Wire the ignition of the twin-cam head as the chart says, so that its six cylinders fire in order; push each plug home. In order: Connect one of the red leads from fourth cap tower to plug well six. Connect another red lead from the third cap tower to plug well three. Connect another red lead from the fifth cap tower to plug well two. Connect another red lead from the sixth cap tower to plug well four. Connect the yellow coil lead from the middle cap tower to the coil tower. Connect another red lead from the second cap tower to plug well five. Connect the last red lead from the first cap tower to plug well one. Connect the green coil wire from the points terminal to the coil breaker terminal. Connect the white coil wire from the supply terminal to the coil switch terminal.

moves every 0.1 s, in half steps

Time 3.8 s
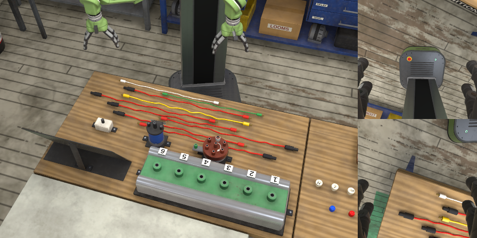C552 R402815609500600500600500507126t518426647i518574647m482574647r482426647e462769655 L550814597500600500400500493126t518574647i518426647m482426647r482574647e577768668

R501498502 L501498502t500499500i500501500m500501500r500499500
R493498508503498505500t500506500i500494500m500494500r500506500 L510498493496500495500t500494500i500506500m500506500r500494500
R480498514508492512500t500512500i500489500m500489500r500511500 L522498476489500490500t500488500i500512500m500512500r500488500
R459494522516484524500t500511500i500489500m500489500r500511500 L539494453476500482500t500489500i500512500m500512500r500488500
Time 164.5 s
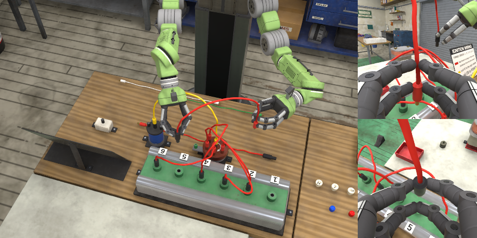C552 R492771451515571431402499478011t518491645i518517646m482503645r482495644e485752568 L561777466416500446446500584002t519509645i518491645m482489646r482513646e592786575

R497610504t501534477i501448458m500455458r500545459 L495570513
R497610504t500529483i501453466m500460467r500540468 L496550511
R497606504t500524487i501459474m500466475r500534476 L495532509
R498598505i501459474e502524508 L496514506e499504498
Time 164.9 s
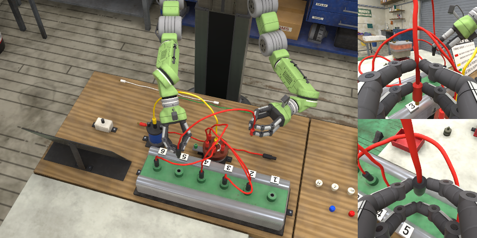C552 R492798450515571431402500478011t518490646i518517646m482503645r482494645e485763571 L560792469416500446446500584002t519509645i518491645m482489646r482513646e591789577

R498586505t500529483i501455469m500461469r500539470 L498504505e499506498
R500564504t500533478i501451462m500457462r500543463 Le501502497
R500542504i501451462
R499516503t500528484i501456471m500463471r500537472
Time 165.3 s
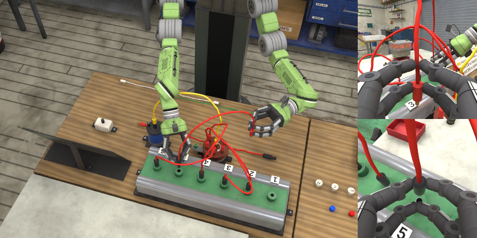C552 R492813451515570431402500478011t518490646i518517646m482503645r482495645e485766572 L560792469416500446446500584002t519509645i518491645m482489646r482513646e591790577

Rt500522489i501463479m500469479r500531480
Rt500520490i501465481m500471481r500529482
Rt500521490i501465481
Ri501466481
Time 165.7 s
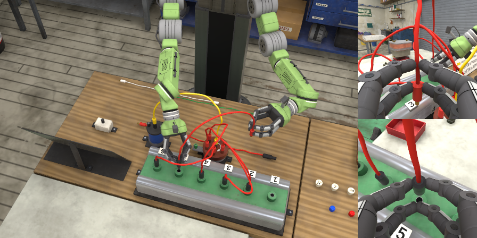C552 R492814451515570430402499478012t518489647i518517646m482504645r482494645e485767572 L560792469416500446446500584002t519509645i518491645m482489646r482513646e591790577

Rt500522489i501466481
R497498504i501466481
R495498504i501466481 L497496504
Ri501466481
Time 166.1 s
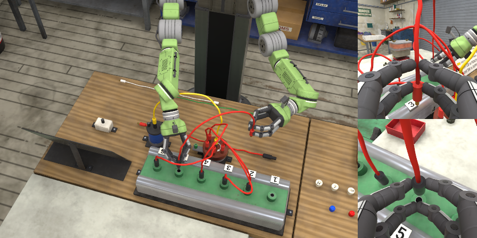C552 R492814451515570431402500478012t518488647i518516646m482504645r482494645e485767572 L560792469416500446446500584002t519509645i518491645m482489646r482513646e591790577

Ri501466481
Ri501466481 L497498504
Ri501466481
R499504507499500498500i501466481
R499516512499500494500i501466481
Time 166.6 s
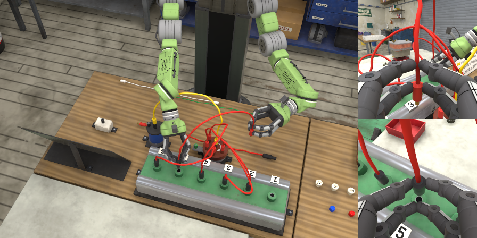C552 R492814451515570430402500478012t518488647i518516646m482504645r482494645e485767572 L560792469416500446446500584002t519509645i518491645m482489646r482513646e591790577

R497526512501500493500i501466481
R497528508i501466481
R498524505i502466481
R500516504i502466481
